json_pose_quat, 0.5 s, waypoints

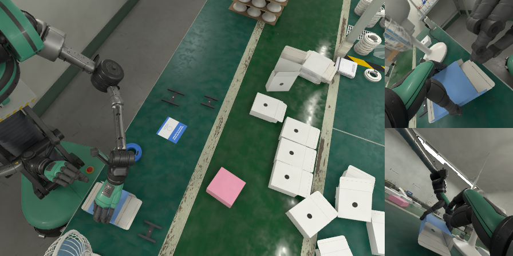R 411 72 123, 86 32 -40, 38 13 92, 0, tips 15 35 124, 16 56 125, 6 44 74, -10 40 66, -21 39 59. L 512 78 61, 0 -4 -100, -25 97 -3, 96, tips 16 17 120, 21 -112 122, 4 -109 123, -13 -106 121, -28 -102 103. Base. Camera 860 56 1039, -30 41 -86, 74 67 6
{"right": {"position": [0.411, 0.072, 0.123], "rotation": [0.313, 0.480, 0.685, 0.450], "gripper": 0.000, "thumb": [0.015, 0.035, 0.124], "index": [0.016, 0.056, 0.125], "middle": [0.006, 0.044, 0.074], "ring": [-0.010, 0.040, 0.066], "little": [-0.021, 0.039, 0.059]}, "left": {"position": [0.512, 0.078, 0.061], "rotation": [0.002, 0.125, -0.992, 0.018], "gripper": 0.096, "thumb": [0.016, 0.017, 0.120], "index": [0.021, -0.112, 0.122], "middle": [0.004, -0.109, 0.123], "ring": [-0.013, -0.106, 0.121], "little": [-0.028, -0.102, 0.103]}, "base": [0.000, 0.000, 0.000]}

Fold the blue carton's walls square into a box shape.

{"right": {"position": [0.421, 0.076, 0.129], "rotation": [0.320, 0.474, 0.680, 0.458], "thumb": [0.016, 0.041, 0.122], "index": [0.017, 0.051, 0.123], "middle": [0.006, 0.044, 0.073], "ring": [-0.010, 0.040, 0.065], "little": [-0.021, 0.039, 0.058]}, "left": {"position": [0.516, 0.069, 0.089], "rotation": [0.012, 0.121, -0.992, 0.013], "gripper": 0.088, "thumb": [0.013, 0.008, 0.123], "index": [0.021, -0.100, 0.126], "middle": [0.004, -0.105, 0.124], "ring": [-0.012, -0.105, 0.122], "little": [-0.028, -0.102, 0.104]}}
